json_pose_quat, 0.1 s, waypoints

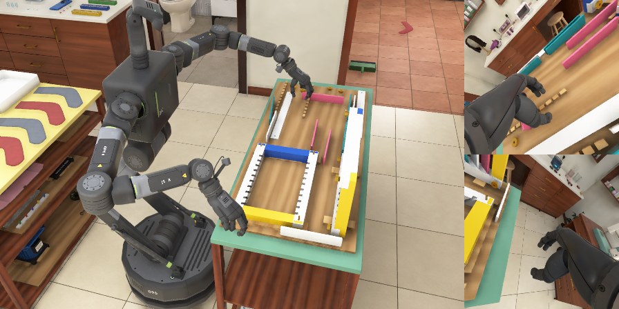R 455 -389 141, 0 0 -100, 93 -37 0, 50, tips 15 14 124, 24 79 126, 6 80 126, -10 40 66, -21 39 59. L 530 518 103, 1 0 -100, -100 10 -1, 46, tips 15 -16 125, 23 -77 125, 6 -77 125, -10 -40 66, -22 -39 59. Base. Camera 738 -1261 1171, -23 74 -63, 96 28 -3
{"right": {"position": [0.455, -0.389, 0.141], "rotation": [0.000, 0.829, 0.559, 0.001], "gripper": 0.050, "thumb": [0.015, 0.014, 0.124], "index": [0.024, 0.079, 0.126], "middle": [0.006, 0.080, 0.126], "ring": [-0.010, 0.040, 0.066], "little": [-0.021, 0.039, 0.059]}, "left": {"position": [0.530, 0.518, 0.103], "rotation": [0.001, -0.672, 0.740, -0.003], "gripper": 0.046, "thumb": [0.015, -0.016, 0.125], "index": [0.023, -0.077, 0.125], "middle": [0.006, -0.077, 0.125], "ring": [-0.010, -0.040, 0.066], "little": [-0.022, -0.039, 0.059]}, "base": [0.000, 0.000, 0.000]}

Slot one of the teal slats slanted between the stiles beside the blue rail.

{"right": {"rotation": [0.000, 0.827, 0.562, 0.002], "gripper": 0.051}, "left": {"position": [0.529, 0.518, 0.104], "gripper": 0.045, "ring": [-0.010, -0.041, 0.065], "little": [-0.021, -0.039, 0.059]}, "base": [0.000, -0.001, 0.001]}
